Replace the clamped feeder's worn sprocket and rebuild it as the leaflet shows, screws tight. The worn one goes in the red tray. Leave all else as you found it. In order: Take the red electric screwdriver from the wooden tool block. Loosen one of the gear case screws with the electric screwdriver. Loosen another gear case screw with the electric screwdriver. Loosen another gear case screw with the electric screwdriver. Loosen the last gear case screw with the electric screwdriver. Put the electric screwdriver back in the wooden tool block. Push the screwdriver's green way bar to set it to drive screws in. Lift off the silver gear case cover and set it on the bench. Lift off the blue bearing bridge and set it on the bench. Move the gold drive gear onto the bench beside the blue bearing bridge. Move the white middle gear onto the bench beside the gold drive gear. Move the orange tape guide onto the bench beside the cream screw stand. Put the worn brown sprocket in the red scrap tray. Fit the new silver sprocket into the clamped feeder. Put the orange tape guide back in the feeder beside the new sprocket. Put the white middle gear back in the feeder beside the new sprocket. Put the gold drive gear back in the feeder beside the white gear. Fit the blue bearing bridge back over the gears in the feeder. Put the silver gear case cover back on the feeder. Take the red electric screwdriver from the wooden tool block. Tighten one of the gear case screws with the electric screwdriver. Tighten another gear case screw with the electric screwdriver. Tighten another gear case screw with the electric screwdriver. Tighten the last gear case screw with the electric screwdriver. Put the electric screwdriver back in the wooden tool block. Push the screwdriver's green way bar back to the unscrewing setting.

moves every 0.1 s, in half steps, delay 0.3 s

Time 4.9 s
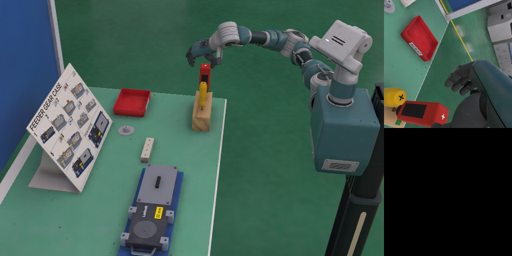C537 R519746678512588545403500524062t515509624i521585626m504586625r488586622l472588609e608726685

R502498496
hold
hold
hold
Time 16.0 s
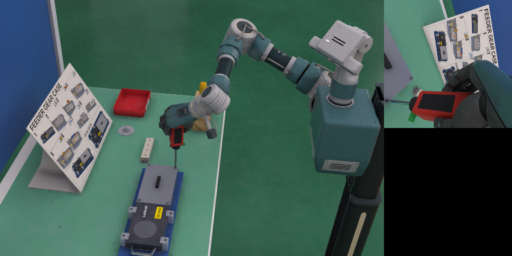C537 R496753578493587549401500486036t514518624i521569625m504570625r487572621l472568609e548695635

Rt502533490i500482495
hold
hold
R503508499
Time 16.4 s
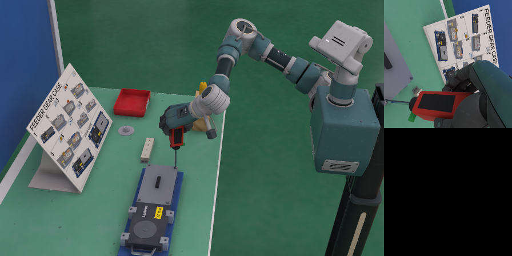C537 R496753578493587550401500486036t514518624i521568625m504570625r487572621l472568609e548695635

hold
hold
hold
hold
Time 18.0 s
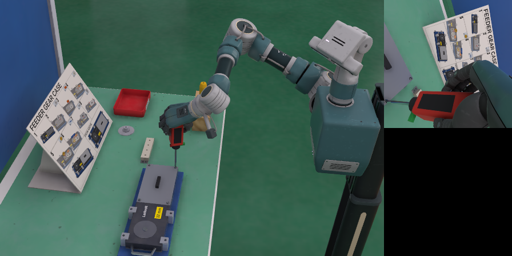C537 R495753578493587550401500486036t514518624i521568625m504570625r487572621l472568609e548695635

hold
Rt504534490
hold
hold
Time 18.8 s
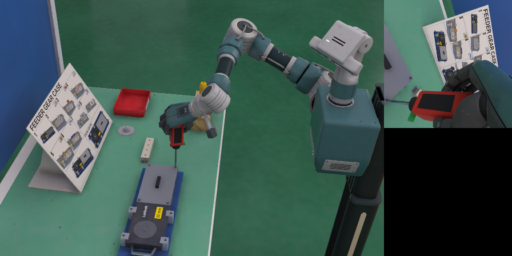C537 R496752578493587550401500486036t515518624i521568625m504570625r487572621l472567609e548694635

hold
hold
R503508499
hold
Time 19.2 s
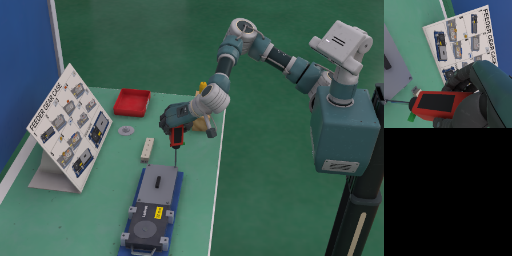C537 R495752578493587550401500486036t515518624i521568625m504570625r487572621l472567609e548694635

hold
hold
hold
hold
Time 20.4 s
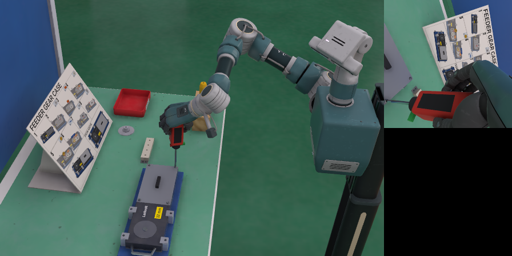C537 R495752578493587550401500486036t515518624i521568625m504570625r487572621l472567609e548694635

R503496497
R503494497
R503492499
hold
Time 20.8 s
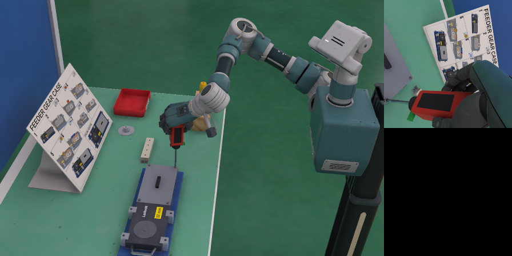C537 R496752578494587549401501486036t516518624i522569626m504570625r487572621l472567609e549694635

R502494496
R502492496
R502482496t500534490l501499500
R502476495
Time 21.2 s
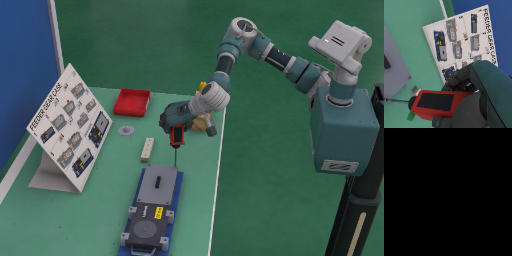C537 R496751578494587549401501486036t517518624i522569626m505570625r488571621l472567609e549694636

R501476483
R496482465
R488490438
R484500417
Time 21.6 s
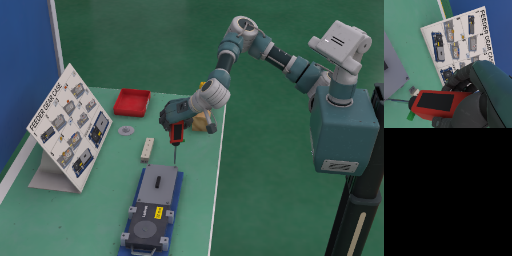C537 R496748578494587549401501486036t517518624i522569626m505570625r488571621l473567609e549692636

R482504401
R481504398
R481502398t499533490i498481494r501497499l501499500
R481502402e483526403
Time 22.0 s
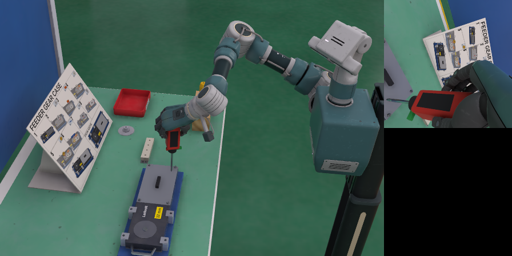C537 R492747564494587549401501486036t517518624i522569626m505570625r488571621l473567609e545691624

R486502417500500500500e482544420
R490502439e484552441
R493504462
R498506480
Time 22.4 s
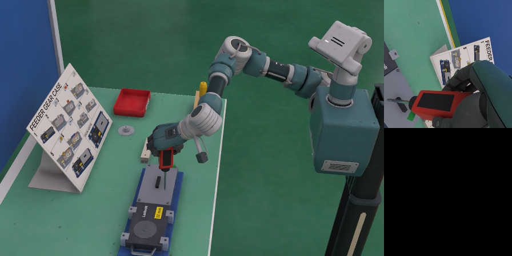C537 R487748542494587550401501486036t516518624i520569626m504570625r488571621l473567609e541695603

R501502492
Rt498533490i500481494
hold
hold
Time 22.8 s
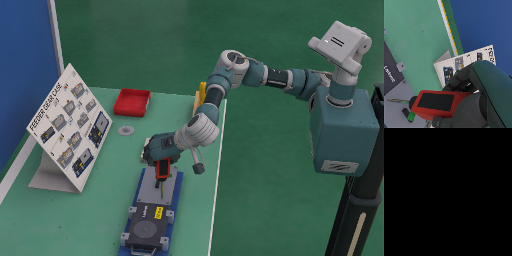C537 R486749534495587550401502486036t516518624i520569626m504570625r488571621l473567609e539702593

hold
hold
R504498502
hold
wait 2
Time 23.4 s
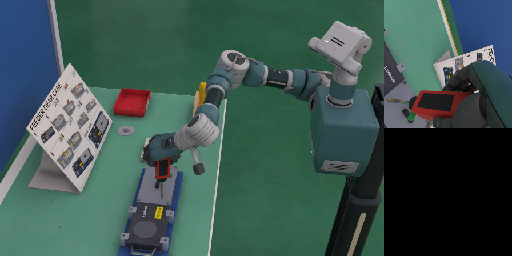C537 R486749534494587550401501486036t516518624i520569626m504570625r488571621l473567609e539702593

R515500500
R525502502
R526502500
R520502500
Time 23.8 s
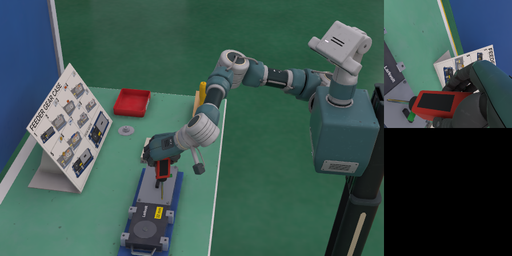C537 R486749535494587550401501486036t516518624i520569626m504570625r488572621l473567609e539702593

R512504499
R507506499
hold
R503498499
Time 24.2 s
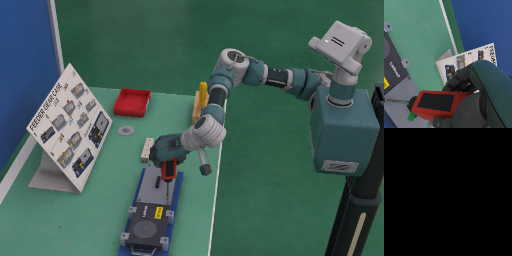C537 R490750535494587549401501486036t516518624i520569626m504570625r488572621l473567609e539701595

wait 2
R501498498
R501500498
R503502499
R503504499
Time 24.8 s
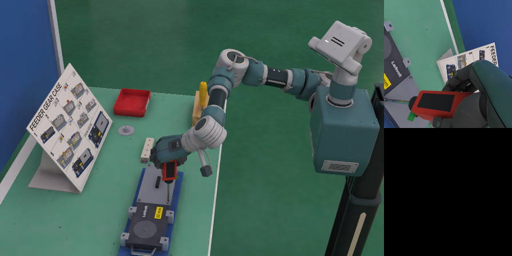C537 R491751535494587550401501486036t516518624i520569626m504570625r488572621l473567609e539702595

R502506501
R502508501
R503508499
R503508499
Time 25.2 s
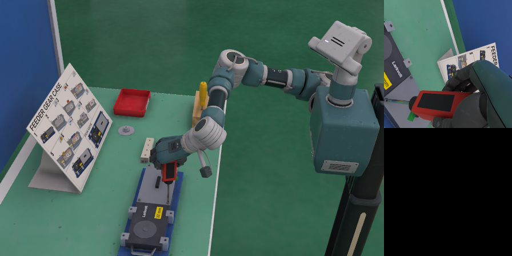C537 R491752535494587550401501486036t516518624i520569626m504570625r488572621l473567609e539702595

hold
R502508501
hold
hold
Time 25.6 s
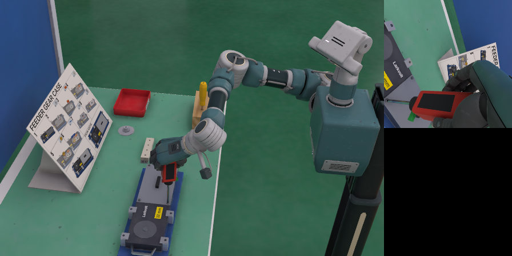C537 R491753535494587550401501486036t515518624i520569625m504570625r488572621l472567609e538703595

Rr500498500l501499500
hold
hold
hold
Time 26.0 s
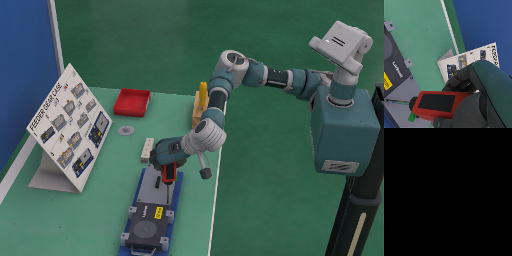C537 R490753535494587550401501487036t514518624i520569625m504570625r488572621l472567609e538703595

R504510500
hold
hold
hold
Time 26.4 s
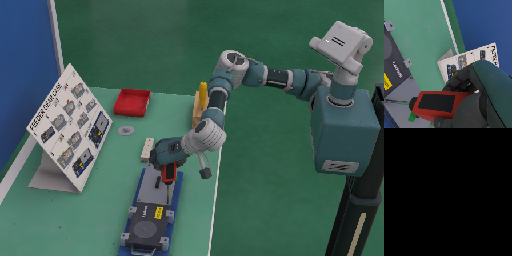C537 R490753535494587550401501487036t514518624i520569625m504570625r488572621l472568610e538703595

R503510499
hold
hold
hold
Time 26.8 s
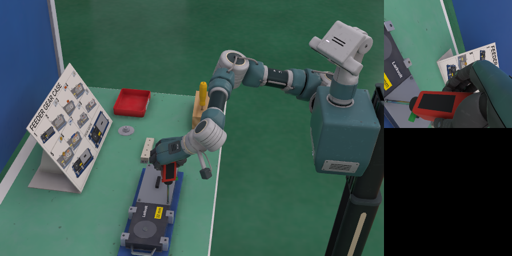C537 R490753535494587550401500487036t514518624i520569625m504570625r488572621l472568610e538703595

R504510500
Rt502533491r500497500
hold
hold
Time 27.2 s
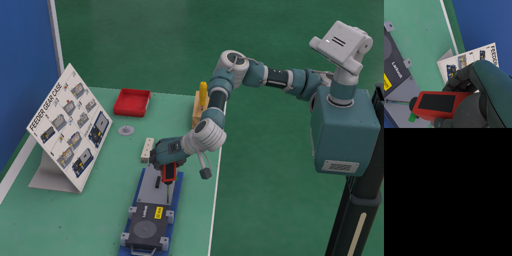C537 R490753535494587550401500487036t513518624i520568625m504570625r488572621l472568610e538703594

R504510502t503534490r500496499l501498500
hold
hold
hold
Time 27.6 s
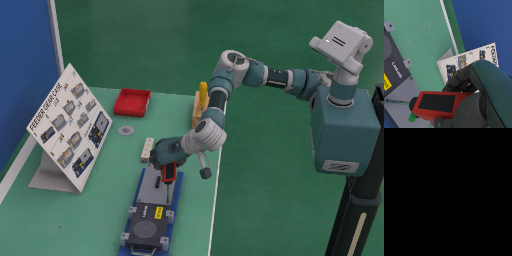C537 R490753535494587550401500487036t513518624i520568625m504570625r488572621l472568610e538703594

R504510500
hold
hold
R503510499
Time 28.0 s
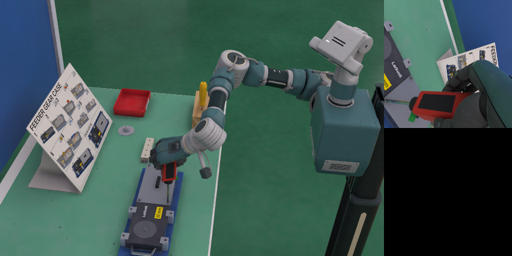C537 R490753535494587550401500487036t514518624i520568625m504570625r487572621l472567610e538703595

hold
Rt503534490r500497500l501497499
hold
hold
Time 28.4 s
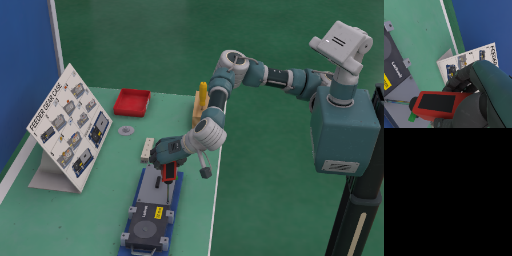C537 R490752535494587550401501487036t514518624i520568625m504570625r487572621l472567610e538702594

R504510502
hold
hold
hold
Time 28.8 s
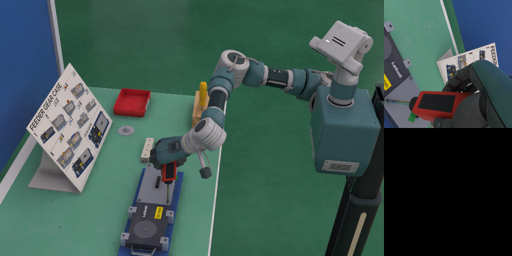C537 R490752535494587550401501487036t514518624i520568625m504570625r487572621l471566609e539702594

hold
hold
hold
hold
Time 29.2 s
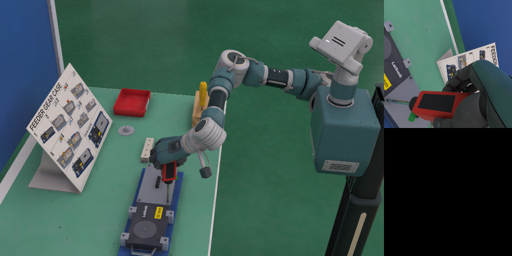C537 R490752535494587550401501487036t514518624i520568625m504570625r487572621l471566609e539702595

R504508500
hold
R503506499
R503502499
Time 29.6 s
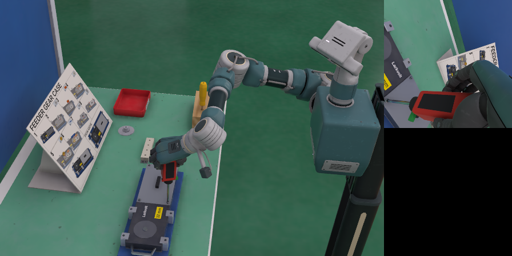C537 R490752535494587550401501487036t514518624i520568625m504570625r487572621l471566609e539702595

R504500502
R504498502
R503496499
R503494499
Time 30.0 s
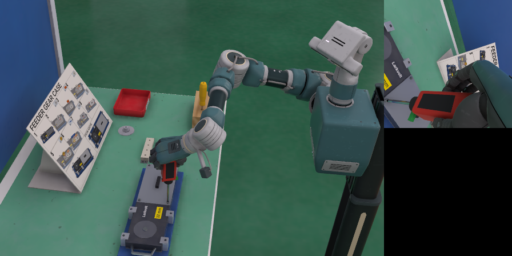C537 R490752535494587550401501487036t515518624i520568625m504570625r487571621l471566609e539702594

hold
R504492500
R503492499
R503492499
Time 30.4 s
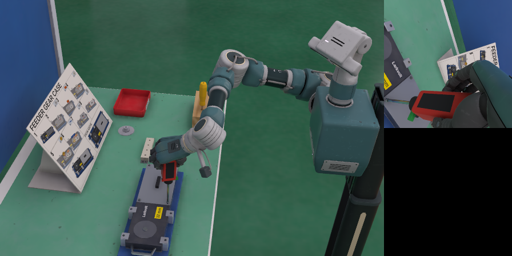C537 R490752535494587550401501486036t516518624i520568625m504570625r487571621l472566609e539702595

R503484499
R500474500i500482495r500496499l502499500
R487476505
R470484509
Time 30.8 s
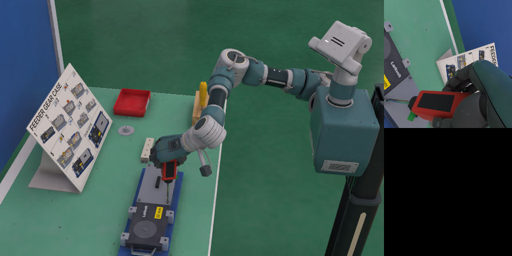C537 R490751535494587550401501486036t516518624i520568625m504570625r487571621l472566609e539701595

R446494514
R431502518500500500500
R435504520
R448504514500500500500t499534490m500491497l501500500e497520492
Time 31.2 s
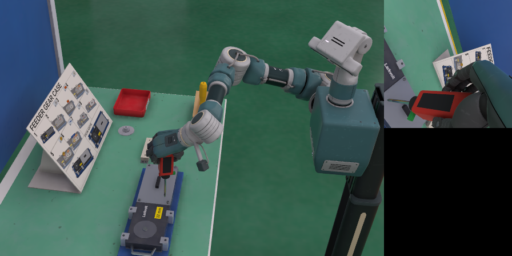C537 R487747536494587550401501486036t516518624i521569626m504570625r487571621l473566609e539700595

R467504510e495520491
R483506504
hold
R502500501
